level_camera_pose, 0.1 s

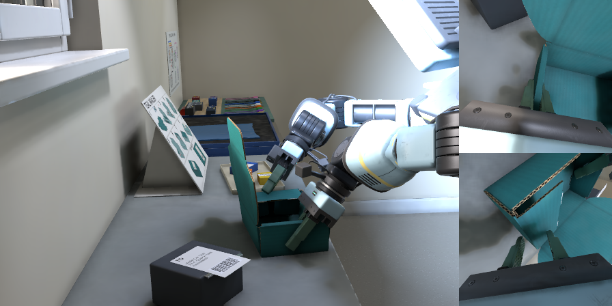R 70 394 1239, -57 62 -54, 12 -59 -80, 45. L 107 435 1031, -62 78 -9, -15 0 99, 8. Base. Camera 1282, -1 23 97, 100 4 0
R517598560443562446512441420045 L527609508438578491485500599008 B500500500

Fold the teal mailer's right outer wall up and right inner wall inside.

R517603558440573467514469406045 L527611507436577492486499599005
